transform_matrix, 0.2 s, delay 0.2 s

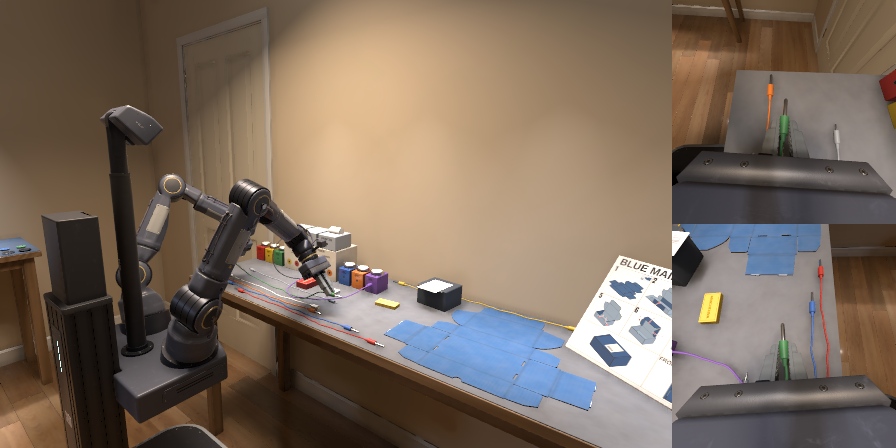R 469 -342 82, 8 -64 -77, -99 -13 0, 12. L 472 226 82, 5 64 -77, 100 -8 0, 12. Base. Camera -456 -1138 560, 75 63 -20, 64 -77 1
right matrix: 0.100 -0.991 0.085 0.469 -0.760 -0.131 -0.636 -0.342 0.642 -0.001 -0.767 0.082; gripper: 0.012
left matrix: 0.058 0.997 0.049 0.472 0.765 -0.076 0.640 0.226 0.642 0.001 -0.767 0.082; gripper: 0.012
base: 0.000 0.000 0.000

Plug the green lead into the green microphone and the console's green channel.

right matrix: 0.284 -0.930 0.235 0.472 -0.713 -0.369 -0.596 -0.286 0.641 0.002 -0.768 0.103; gripper: 0.000
left matrix: 0.255 0.944 0.209 0.476 0.724 -0.330 0.606 0.223 0.641 -0.003 -0.768 0.097; gripper: 0.000
